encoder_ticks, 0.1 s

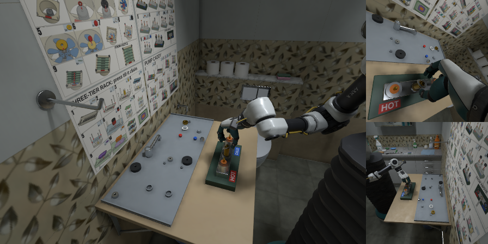R joints -16 26 124 -11 -95 73, 310 -405 139, 0 0 -100, 42 -91 0, 40, tips 15 19 125, 24 74 126, 6 74 125, -10 40 66, -21 39 60. Torso joints 412. Base. Camera 581 154 638, -13 -83 -55, -98 18 -3
1863,2346,3460,1924,962,2881,40,15,19,125,24,74,126,6,74,125,-10,40,66,-21,39,60,412,0,0,2048

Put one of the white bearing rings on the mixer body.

1862,2333,3445,1912,972,2887,40,15,19,125,24,74,126,6,74,126,-10,40,65,-21,39,60,412,0,0,2048
